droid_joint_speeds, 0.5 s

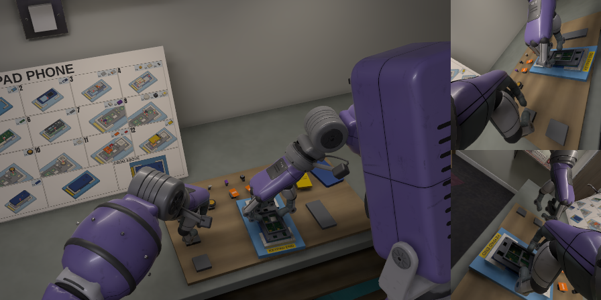R joints 134 34 -87 108 103 -58 -9, 477 34 28, -1 0 -100, 14 99 0, 20, tips 16 23 106, 17 71 108, 6 45 62, -10 43 56. L joints 143 70 -93 121 95 -60 9, 493 188 44, 0 0 -100, -72 69 0, 3, tips 17 -33 106, 19 -60 108, 7 -44 74, -10 -40 66. Torso joints 238. Base. Camera -103 397 761, 71 -32 -63, -41 -91 0

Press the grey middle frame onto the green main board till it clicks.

[0.00, 0.01, -0.01, 0.02, -0.04, 0.02, 0.07, 0.95, 0.000, 0.000, 0.000, 0.000, 0.000, 0.000, 0.000, 0.000, 0.000, 0.000, 0.000, 0.000, 0.00, 0.00, 0.00, 0.00, 0.00, 0.00, 0.00, 0.97, 0.000, 0.000, 0.000, 0.000, 0.000, 0.000, 0.000, 0.000, 0.000, 0.000, 0.000, 0.000, 0.000, 0.000, 0.000, 0.000]
